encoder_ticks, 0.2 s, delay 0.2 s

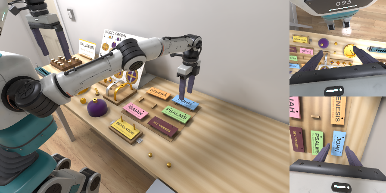R joints -66 137 19 32 146 -82 80, 524 -589 67, -3 1 -100, 96 -29 -3, 66. L joints 133 6 -86 88 -47 98 -92, 302 -41 297, 0 0 -100, 0 100 0, 128. Torso joints 304. Base. Camera -169 -718 580, 71 37 -60, 42 -90 -6
1293,3612,2260,2416,3707,1115,2958,66,3563,2116,1075,3054,1515,3167,997,128,304,0,0,2048

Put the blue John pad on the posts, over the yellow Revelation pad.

1294,3602,2260,2444,3700,1145,2967,66,3563,2116,1075,3053,1515,3168,997,128,304,0,0,2048
